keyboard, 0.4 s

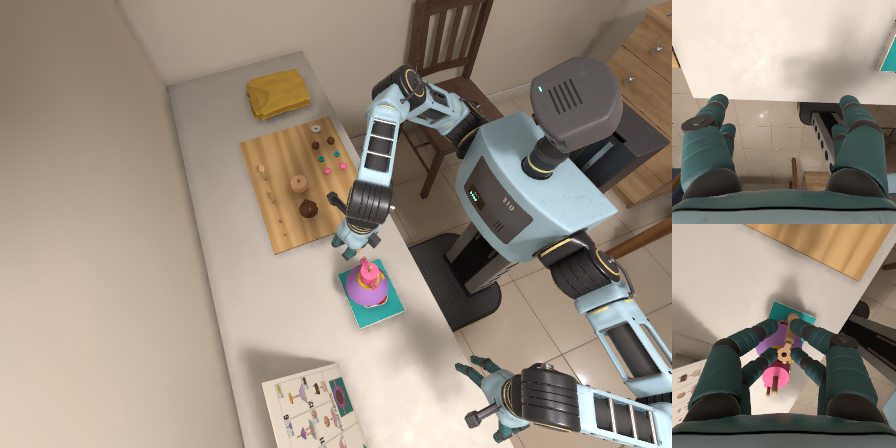R 25 698 311, -10 99 10, 72 0 69, 11, tips 19 -14 131, 19 14 131, -19 14 131, -19 -14 131. L 284 735 -8, 0 100 0, -39 0 92, 112, tips 19 66 131, 19 -66 131, -19 -66 131, -19 66 131. Base. Camera 945, -2 89 46, 100 2 0

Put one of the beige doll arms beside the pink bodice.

R> d8 f10 s8
